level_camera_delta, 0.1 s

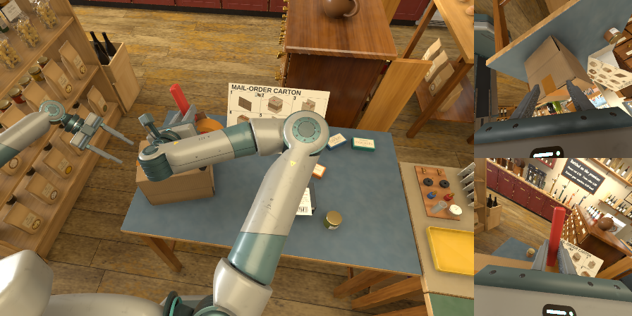R -159 598 588, 13 31 94, 95 -32 -3, 22. L -436 816 593, 75 64 -17, 41 -24 88, 70. Base. Camera 1029, -1 82 57, 100 2 0

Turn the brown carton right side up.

R574507505490515532478 L501535479484473477500 B500500500
